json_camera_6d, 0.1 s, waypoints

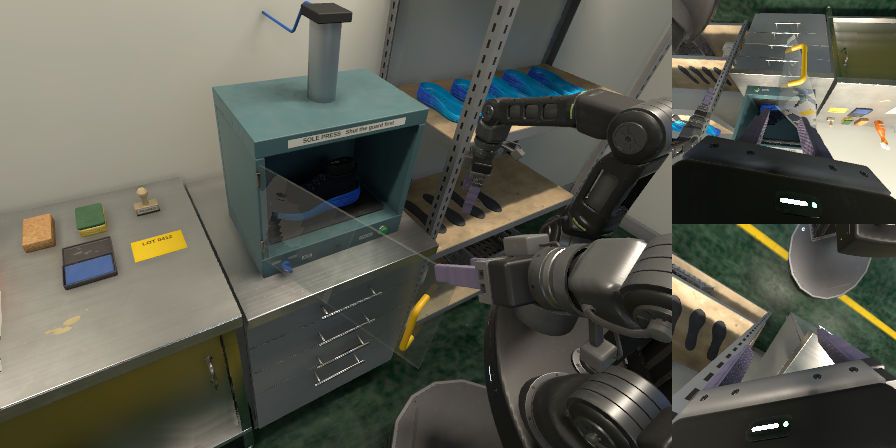R 378 -78 1098, -8 75 66, -26 62 -74, 110. L 177 65 532, -33 6 94, -94 10 -34, 50. Camera 740, 8 -75 -66
{"right": {"position": [0.378, -0.078, 1.098], "rotation": [0.962, 0.231, -0.146, -0.261, 0.620, -0.740], "gripper": 0.110}, "left": {"position": [0.177, 0.065, 0.532], "rotation": [0.119, 0.993, -0.022, -0.935, 0.105, -0.337], "gripper": 0.050}}

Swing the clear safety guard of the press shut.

{"right": {"position": [0.378, -0.078, 1.098], "rotation": [0.962, 0.232, -0.146, -0.262, 0.620, -0.740], "gripper": 0.110}, "left": {"position": [0.159, 0.122, 0.538], "rotation": [0.053, 0.995, -0.086, -0.973, 0.032, -0.229], "gripper": 0.050}}
